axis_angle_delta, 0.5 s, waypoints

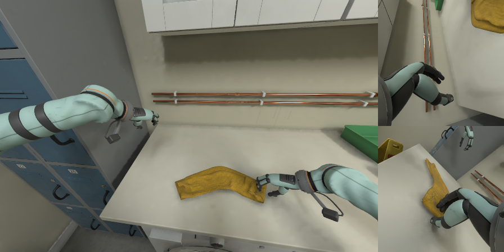R 484 -164 17, 6 23 -97, 28 93 24, 23, tips 12 21 105, 18 58 105, 4 57 105. L 523 296 225, 47 34 -81, -67 74 -8, 39, tips 12 -13 105, 18 -65 105, 3 -65 106. Base. Head 15 24. Camera 167 24 481, 81 24 -54, 25 -97 -4

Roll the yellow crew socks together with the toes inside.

right position: 0.1 0.4 -0.1; rotation: 0.95 -0.33 0.00 3.8; gripper: 0.0; thumb: 0.4 3.4 -1.4; index: -0.1 -2.2 -0.8; middle: 0.0 -1.3 -0.5
left position: 0.0 0.0 0.0; rotation: 0.09 0.60 -0.79 0.8; gripper: 3.9; thumb: 0.0 0.0 0.0; index: 0.0 0.1 0.0; middle: 0.0 0.1 0.0
base: 0.0 0.0 0.0
head: 0.0 0.1
